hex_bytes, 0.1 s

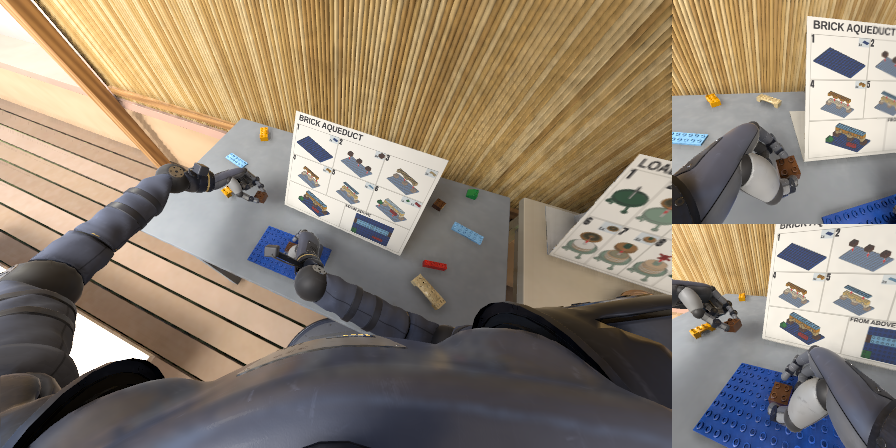R -131 607 274, -57 79 24, 38 0 92, 23, tips 16 20 124, 15 73 125, 6 44 67, -10 42 59, -22 41 53. L -245 570 438, 61 77 -19, -31 0 -95, 15, tips 15 -26 124, 15 -66 125, 6 -45 63, -10 -43 56, -22 -41 51. Base. Head -8 60. Camera 1385, 0 87 50, 100 0 0

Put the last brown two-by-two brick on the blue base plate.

81D80F75F82F80E7CBBB07FB7E780080081E8008007FF8208017FF8177F880680C8819018747CD7E883AFF4800800800800800800800800800800800800800800800800800800800800
